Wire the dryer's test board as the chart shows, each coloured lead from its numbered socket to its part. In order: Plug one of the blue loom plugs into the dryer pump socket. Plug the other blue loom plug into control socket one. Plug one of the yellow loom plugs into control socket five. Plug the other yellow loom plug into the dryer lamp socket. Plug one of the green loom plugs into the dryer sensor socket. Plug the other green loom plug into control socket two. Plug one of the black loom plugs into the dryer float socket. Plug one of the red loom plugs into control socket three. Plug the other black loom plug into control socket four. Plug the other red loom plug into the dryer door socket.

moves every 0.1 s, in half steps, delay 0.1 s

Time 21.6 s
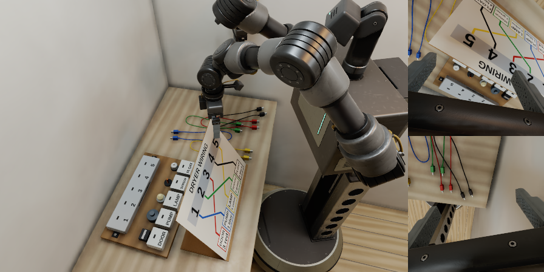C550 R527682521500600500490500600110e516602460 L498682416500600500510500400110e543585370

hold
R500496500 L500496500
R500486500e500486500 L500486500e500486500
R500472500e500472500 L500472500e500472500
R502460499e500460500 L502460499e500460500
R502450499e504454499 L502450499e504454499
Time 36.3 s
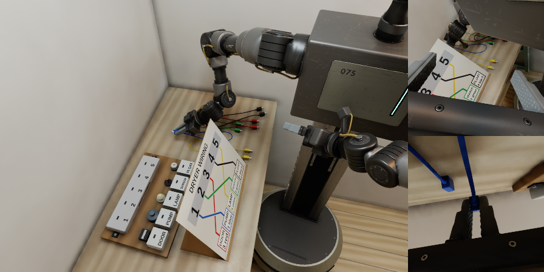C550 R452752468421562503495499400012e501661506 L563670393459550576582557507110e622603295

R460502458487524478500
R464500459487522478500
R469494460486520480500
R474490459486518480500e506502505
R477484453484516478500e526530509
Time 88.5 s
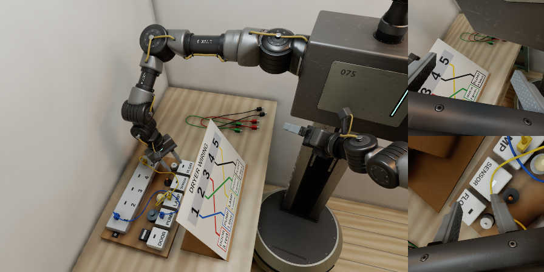C550 R459735410539591486418527450042e456629460 L563670393459550576582557507110e622603295

R547520562537544500500
R547518562538544499500
R549518563539542497500
R550516562539542494500
R551514563539540494500
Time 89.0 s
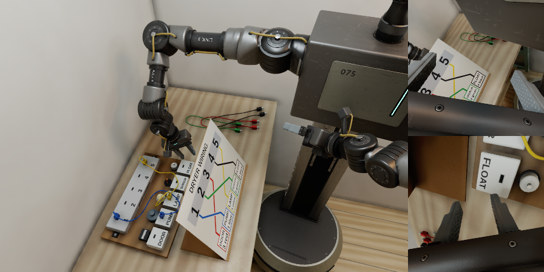C550 R471740427536593502407536497042e457629465 L563670393459550576582557507110e622603295

R551512563539540494500
R553512561539542491500
R554512560538544490500
R552512559535544490500
R554510560533546489500
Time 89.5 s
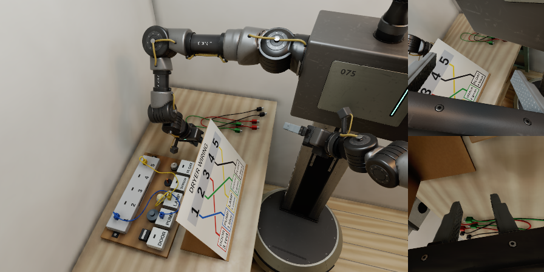C550 R484743441545587517415536540042e457631463 L563670393459550576582557507110e622603295

R554508557532546491500
R555508558532548491538
R557508557529548491500
R557506557528548489500
R557504557528548489500
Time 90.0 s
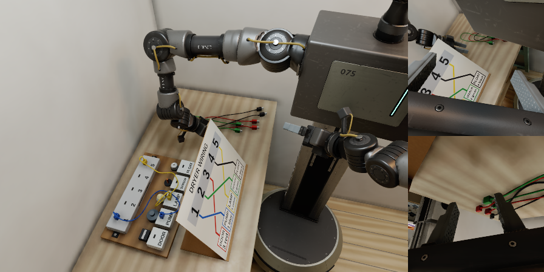C550 R499746458562576519448523582060e457633464 L563670393459550576582557507110e622603295

R558504558526548488500
R558506555525548487500
R555506550520544486500
R546502542516536485500e508524509
R533500532510528488500
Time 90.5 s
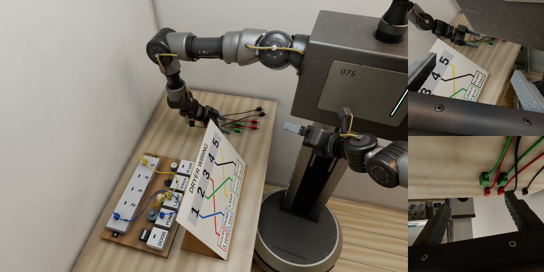C550 R514748472576565505489505599080e458637465 L563670393459550576582557507110e622603295

R518500519505516494500
hold
hold
hold
hold
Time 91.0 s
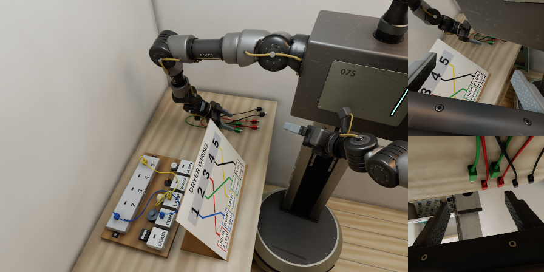C550 R519748477580560498502500600080e460640467 L563670393459550576582557507110e622603295

R507514501500506500460
R514528502500514500460
R520536501500516500460
R520538501500514500460
R520538499500510500473e515542505
